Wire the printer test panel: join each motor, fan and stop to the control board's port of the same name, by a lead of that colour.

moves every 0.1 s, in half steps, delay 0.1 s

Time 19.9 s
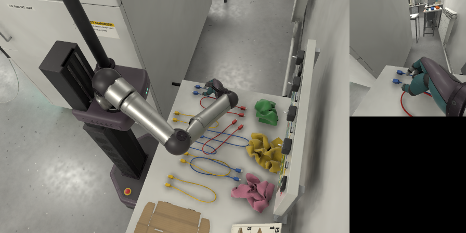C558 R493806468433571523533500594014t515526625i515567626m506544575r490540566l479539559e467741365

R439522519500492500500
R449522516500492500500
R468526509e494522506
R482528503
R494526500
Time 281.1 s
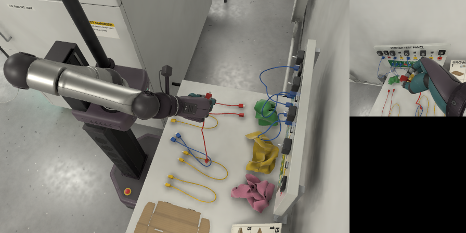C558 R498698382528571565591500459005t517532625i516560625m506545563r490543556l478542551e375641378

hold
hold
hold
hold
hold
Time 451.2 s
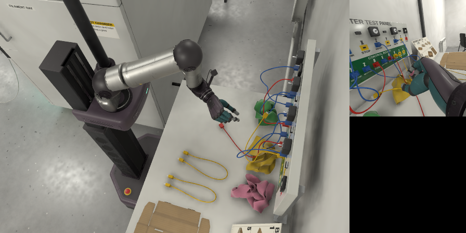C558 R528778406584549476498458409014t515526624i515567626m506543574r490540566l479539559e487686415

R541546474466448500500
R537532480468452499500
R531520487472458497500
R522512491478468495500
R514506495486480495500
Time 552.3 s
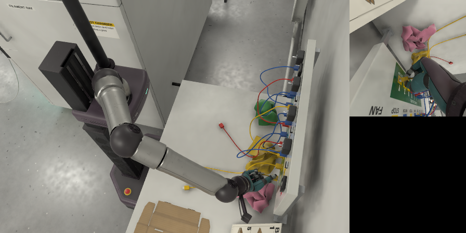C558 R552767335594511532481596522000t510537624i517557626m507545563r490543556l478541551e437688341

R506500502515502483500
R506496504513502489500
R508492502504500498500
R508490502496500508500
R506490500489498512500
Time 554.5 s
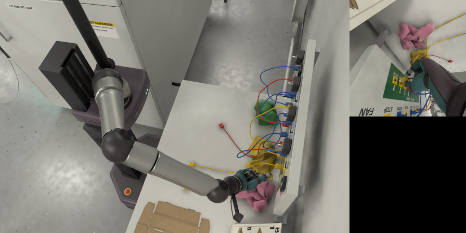C558 R547767337595505532486596525000t510536624i517557626m507545563r490543556l478541551e431688339

R516500497518494505500
R522502495516496505500
R520500497
R516498497t505515495
R512496499
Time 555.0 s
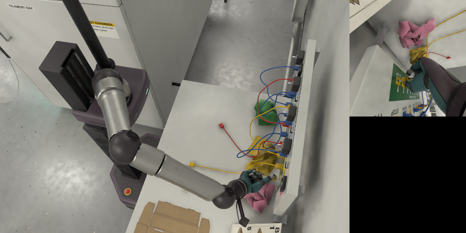C558 R551768336594505534483593532000t510536624i517557626m507545563r490543556l478541551e436692340

hold
hold
hold
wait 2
R502494500496500504500
R502492502494498508500
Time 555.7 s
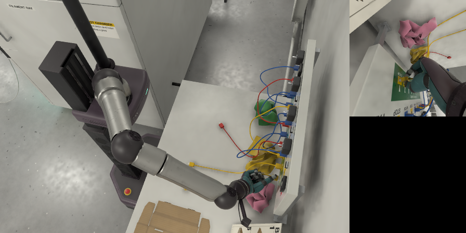C558 R552768336594506534483593532000t510537624i517557626m507545563r490543556l478541551e437692341

R504492500491498512500
R504492498492498510500
R502496498496500504500
R500498496504502494500e490518490
R502502496511504486500
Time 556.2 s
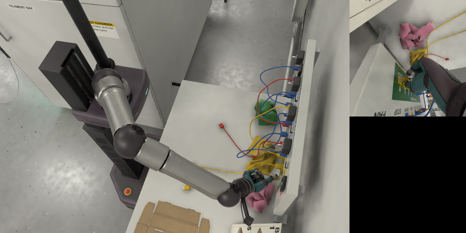C558 R552767336593510535479593530000t510537624i517557626m507545563r490543556l478541551e439689342

R502502498515504481500
R504502500515504483500
R504498502513502489500
R504494502504500500500
R504490500496498508500
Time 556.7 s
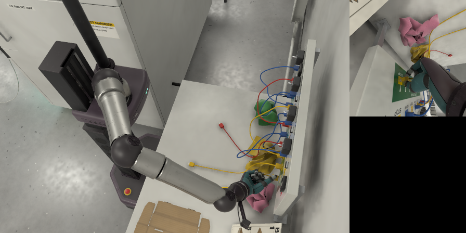C558 R552768336594500534486592538000t509537624i517557626m507545563r490543556l478541551e436696339

R504490498490498510500
hold
R504494498494500504500
hold
hold
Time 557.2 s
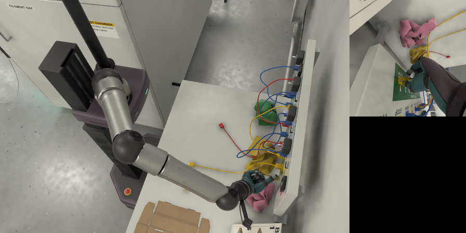C558 R552767336593507535481592533000t509537624i517557626m507545563r490543556l478541551e438693341

hold
hold
R494498502498502496500
R484498505
R474498509498502496500
R465498512
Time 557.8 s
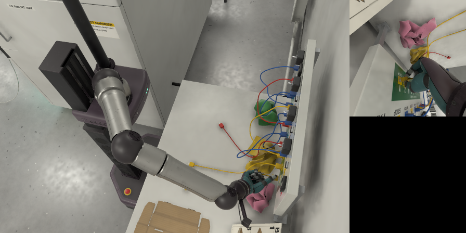C558 R550767336594505534483593532000t510537624i517557626m507545563r490543556l478541551e436692340

R471498511
hold
hold
hold
hold
hold
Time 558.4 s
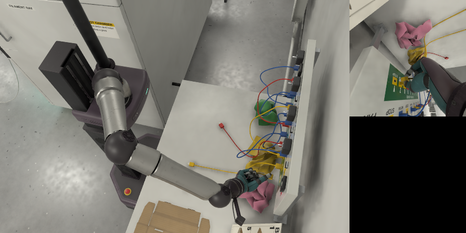C558 R547767337594505534483593532000t510537624i517557626m507545563r490543556l478541551e433690339

hold
R508498500498498500500
R518496497496498502500
R524496497
R520496495
R516498497
R512498497
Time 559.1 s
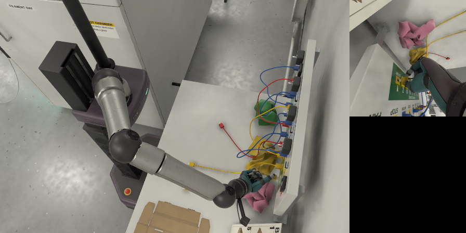C558 R551767336593507535482593530000t510537624i517557626m507545563r490543556l478541551e437691341

hold
hold
hold
hold
hold
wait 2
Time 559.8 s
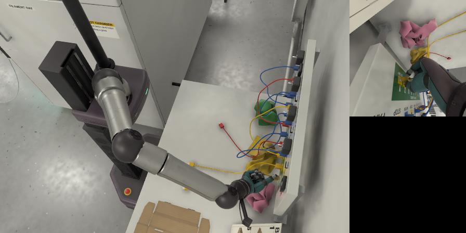C558 R552768336593507535482593531000t510537624i517557626m507545563r490543556l478541551e438692341

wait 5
R502494502498500504500
R504492502494498508500
R504492502489498512500
R504492500490498510500
R502496498498500504500
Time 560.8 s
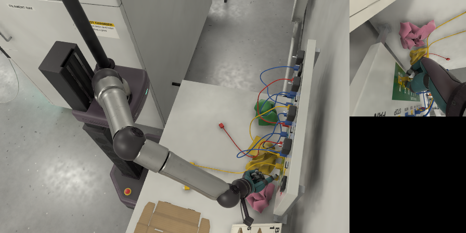C558 R552767336592513536476594526000t510537624i517557626m507545563r490543556l478541551e440688343

R502498496506502494500
R502502496513504487500
R502502498513504481500
R504500500513504483500
R504498502513502489500
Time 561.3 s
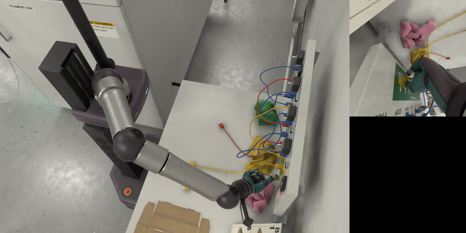C558 R553768336593505535483593532000t509537624i517557626m507545563r490543556l478541551e437694340

R504494502504500500500
R504490500496498508500
R504490500492498510500e516482511
R504492498492500508500e510486508
R504494498494500504500
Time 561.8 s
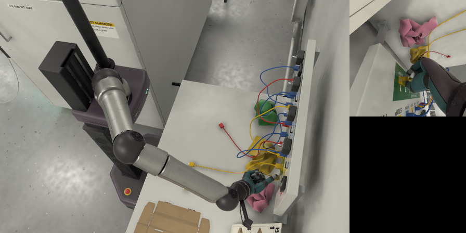C558 R553767336593506536481593533000t509537623i517557626m507545563r490543556l478541551e439692341

hold
hold
hold
hold
R506492498502500506500
R510490496503498512500
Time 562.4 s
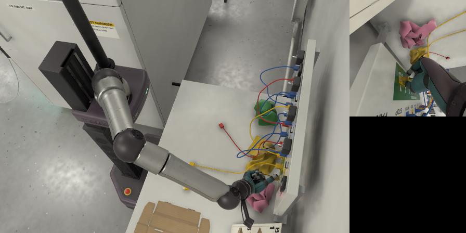C558 R553767336593509536479593531000t509537623i517557626m507545563r490543556l478541551e439692341

R512488497503498512500
R514490497
R514492495
R514492497500500500500
R512492497500500500500
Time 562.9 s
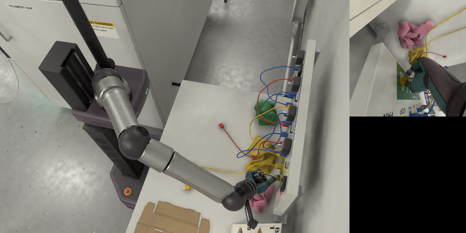C558 R554767335592514538473591533000t509538623i517558626m507545563r490543556l478541551e443692343

R510492500
R504496502498502496500
R498496504498502494500
R498498504498502494500
hold
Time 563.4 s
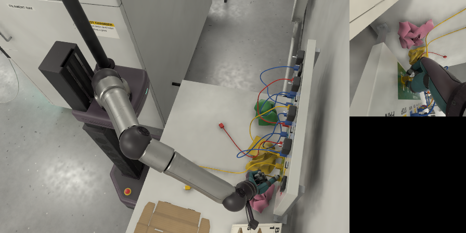C558 R554767335592513537474591532000t509539623i517558626m507545563r490543556l478541551e442692343

R500496504
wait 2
Rt507513496
Rt507507498i501488496m500499503r500499502l500500501
Rt506496500i499500498m500498507r500499504l501498505
Rt505489501i498508499m499500508r500497507
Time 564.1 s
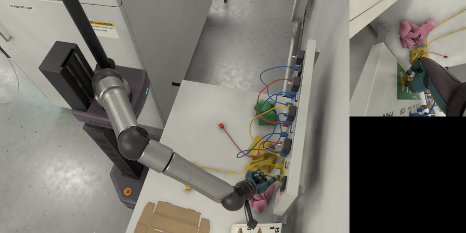C558 R554767335592512537475591532000t510538623i517558626m507545564r490542557l478541552e442692343

Rt505488501i498510499m499499508r500498507l501498506
Rt504488502i498509500m500500505
Rt504489502i499504500l500500502
Rt504489502i499500500m500500501r500500502l500500501
Rt505488502i500499500
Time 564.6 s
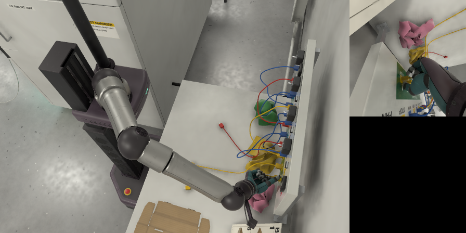C558 R554767335592512537475591532010t513530623i515568625m506544574r490540566l479539559e442692343

Rt505488502
R500496496t506488502
R493496484t506487502
R480496465t506487502
R460498448t507487502
R446502444498498500500
R440502455494484502500t505496501
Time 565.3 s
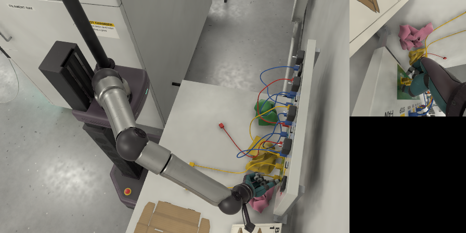C558 R549767328592512537475591532023t519517625i515568625m506544574r490540566l479539559e439692341

R441500471490468504500t498505500
R445496484486454505500t496509499
R448494490486448503500t496508499
R448494492486444501500t498505499
R450492496486442497500
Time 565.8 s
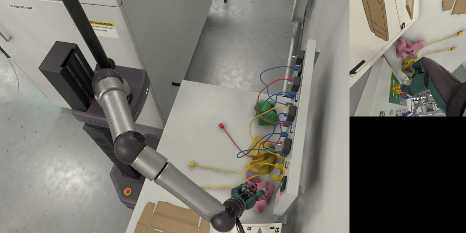C558 R537767324578518559466593516016t516524625i515568625m506544574r490540566l479539559e440696341

R450494498486440493500t499501500
R452494502486440489500
R454498504489438483500
R456500508489438479500
R458502510489436473500
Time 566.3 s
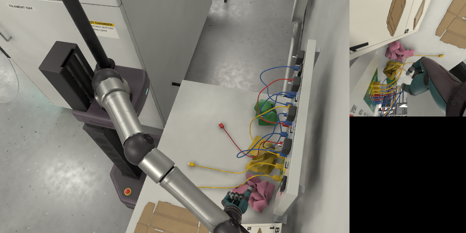C558 R525766325543521588474596490015t515526625i515568625m506544574r490540566l479539559e446703342

R457502512489438469500
R459506514490438464500
R459508516490438460500
R461510518490438454500e478496489
R461510520490440450500e467492483
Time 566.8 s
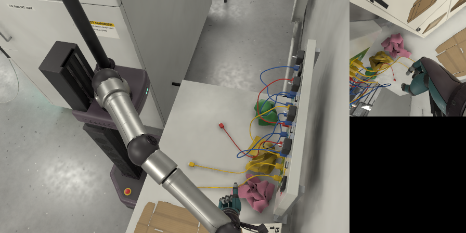C558 R516768328508522597504597478015t515526625i515568625m506544574r490540566l479539559e445704342

R463512520490440446500
R463512522491442444500
R465512522491442442500
R465514522491442442500
R467514523493442440500
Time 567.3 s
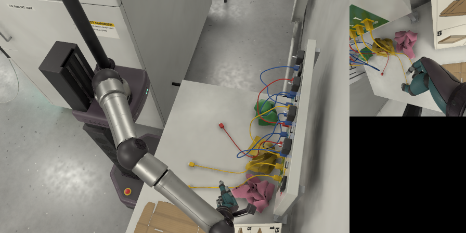C558 R506772332474534590556582486015t515526625i515568625m506544574r490540566l479539559e436701338

R467518523493442440500
R467520525495440442500
R467520525494440444500
R469522525496438446500
R469522525496436448500e480528489
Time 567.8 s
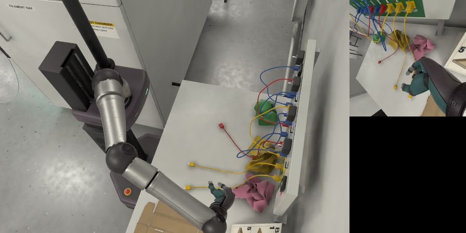C558 R498777336455553572585550516015t515526625i515568625m506544574r490540566l479539559e428703335

R471526525498434454500
R471528525500434458500
R471530525502434464500
R473532527503432468500
R475534527503432474500
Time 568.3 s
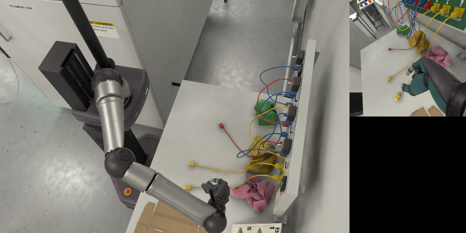C558 R492783339445568549580525554015t515526625i515568625m506544574r490540566l479539559e428709335

R475536527505432478500
R475538525507432484500
R475540525509434488500
R479542527508436494500e553536520
R479544527510438498500e553538524
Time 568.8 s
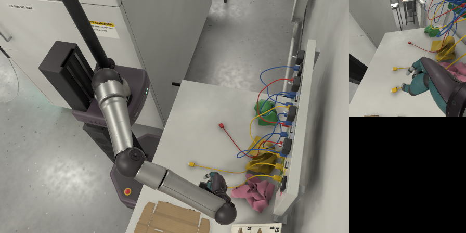C558 R487792344437575522546512588015t515526625i515568625m506544574r490540566l479539559e437714338

R481546525512438503500e559542531
R483546521512442505500e561540535
R487548517514446507500e560544541
R489544514514454507500e554548538
R492532510510466504500
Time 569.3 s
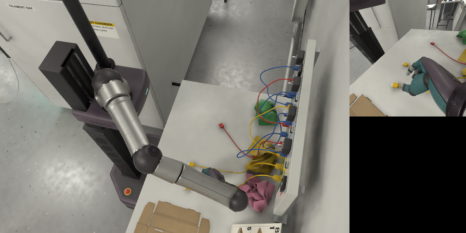C558 R483803347431572499501502600015t515526625i515568625m506544574r490540566l479539559e449724345

R496518506
R498506502502492502500
hold
hold
hold
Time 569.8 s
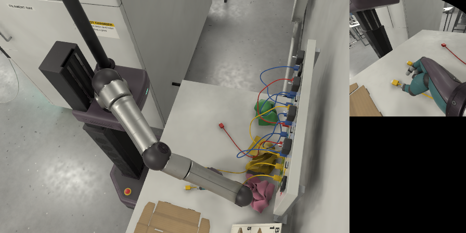C558 R482806348430571495492500600015t515526625i515568625m506544574r490540566l479539559e452727347

R470506495498502500500t500497500i500503500
R446516490498504500500
R435522485498506500500
R446526490
R466528494
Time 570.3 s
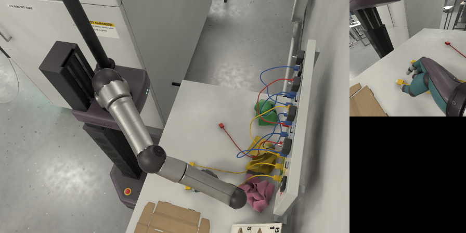C558 R474809346429571495494501600019t515523625i515571625m506544574r490540566l479539559e445726342

R484530499
R494526500
R498520500
R500512502
hold
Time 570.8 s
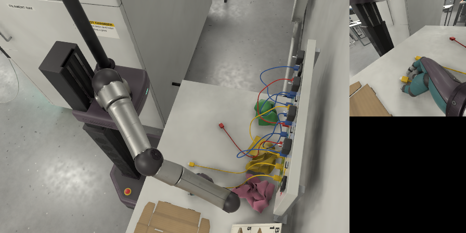C558 R472815345429571496495501600019t515523625i515571625m506544574r490540566l479539559e445729343

hold
hold
Rt500507500i500495500
hold
Rt500506500i500495500
Rt500505500i500495500
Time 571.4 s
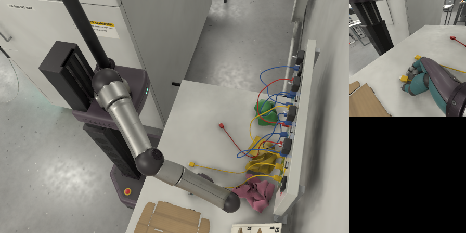C558 R472815345429571496495501600011t515529625i515567625m506544574r490540566l479539559e445729343

Rt500504500i500495500
Rt499505500i500495500
Ri500499500
Rt500509497i501491497m500500499r500501499
Rt502517494i503483494m500500497r500500497l500500498
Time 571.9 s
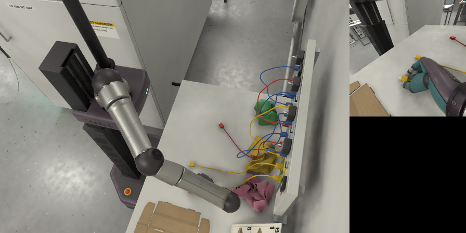C558 R472815345429571496495501600005t515533625i515562626m506544574r490540566l479539559e445729343

Rt502523490i504477490l501500497
Rt502519493i503481493m500500497r500500497
Rt501511496i502488496m500500497r500500497l501501497
Rt501509497i502490497m500500497r500500497
Rm500500497r500500497l500500498
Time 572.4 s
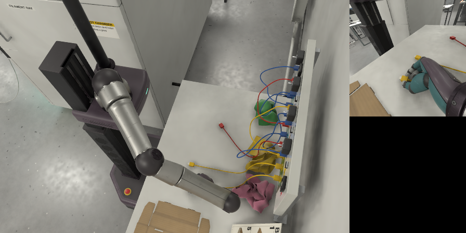C558 R472815345429571496495501600004t515533624i516561625m506544569r490540561l479540555e445729343

R498496500i501491497m500500497r500500497l500500498
R498484500m500500497l500500498
R498466502
R498440502m500500497r500501498l500501499
R498424502e477452481
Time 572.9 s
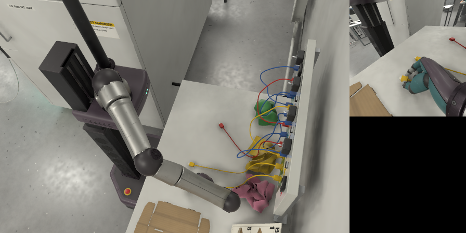C558 R472810345429571496494501600004t515533624i516562625m506544565r491540558l479540552e444725342

R498438502e479464485
R498466502m500501499r499501499l500501499e486480493
R498488502500502500500
hold
Rr500502499
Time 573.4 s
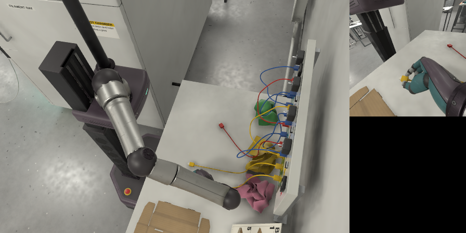C558 R472802345430571496495501600005t515533624i516562625m506545563r490541556l478541551e441720340

R500498502500502500500
R502486502500514500500
R506472502500530498500
R510458506500548498500
R516450511500560498500
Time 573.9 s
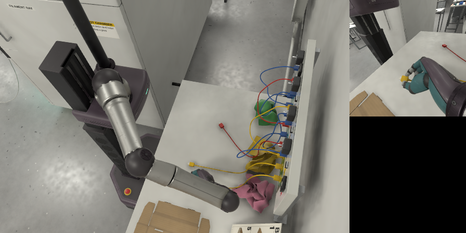C558 R473799346430571506510501600005t515533624i516562625m506545563r490543556l478541551e437718338

R521442517500568498500
R525438523502570498500t502512496i502488496
R527434525502572498500t502514495i502486495e409466476
R527432527502572498500t503517494i503483494
R527428527502572498500t503519493i503481493
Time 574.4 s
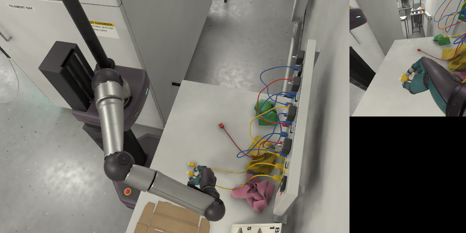C558 R479786352443572540558500582004t516534624i516561625m507545563r490543556l478541551e420710333

R527426529502572498500t503521492i504479492
R529422529502572498500t502522492i503478491
R529420529502572496500
R529420529504572496500
R531420529504572498500
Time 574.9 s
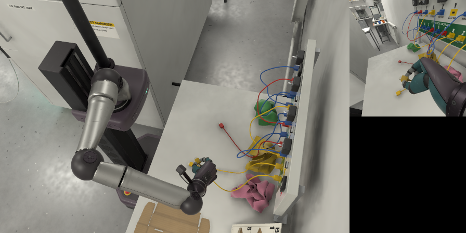C558 R487768359477571566593497536004t516534624i515561625m507545563r490543556l478541551e399698332

R533420529504572498500
R533420529502572498500
R535422530502572498500
R537426530502570498500
R539430528504570500500
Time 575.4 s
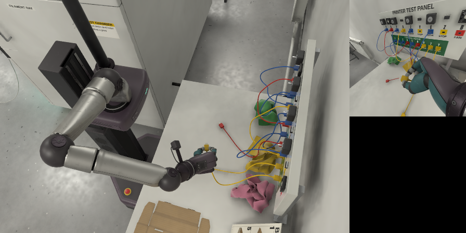C558 R496752364510570570599497489004t516534624i515561625m507545563r490543556l478541551e384681339

R543434526504570500500
R545438524504572500500
R551444524502572498500
R553450522502572498500
R559456521502570500500
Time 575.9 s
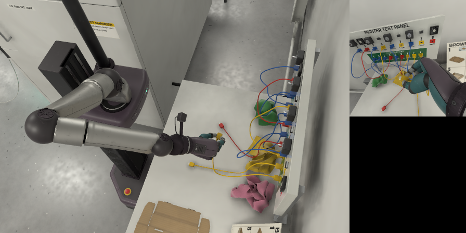C558 R509738369548568555576498435004t516534624i515561625m507545563r490543556l478541551e386661350

R565464519502570500500
R569470517502570500500
R573478515500570500500
R578486509500570500500
R582494508500570500500
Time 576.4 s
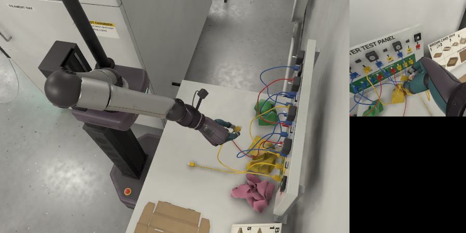C558 R526733370569568525534500406004t516534624i515561625m507545563r490543556l478541551e412643367

R588504506500570502500
R594514504500570504500
R598526502500568504500e660568513
R592532500500562504500e650582511
R584534498500554504500
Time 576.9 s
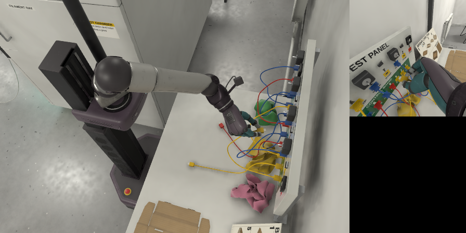C558 R544737369572568492489500401004t516534624i515561625m507545563r490543556l478541551e444650372

R572530495500542502500
R560526493500530502500t502518494i503481493l500501500
R538516494500518500500t501511496i502488496m500500499
Rt501509497i502491497
hold
